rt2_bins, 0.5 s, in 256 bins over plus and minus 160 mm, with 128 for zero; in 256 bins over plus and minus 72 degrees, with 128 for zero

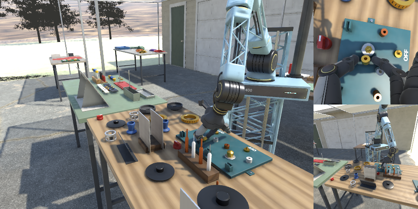R 552 -235 898, -34 -33 -88, -80 60 8, 32, tips 0 -30 175, 30 124 158, 0 26 178, -30 122 160. Base. Camera 1430 -121 1362, -88 -34 -33, -36 93 -3

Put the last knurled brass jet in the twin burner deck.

0 129 128 126 128 128 128 248 128 136 126 128 116 137 128 117 125 128 116 138 128 128 128
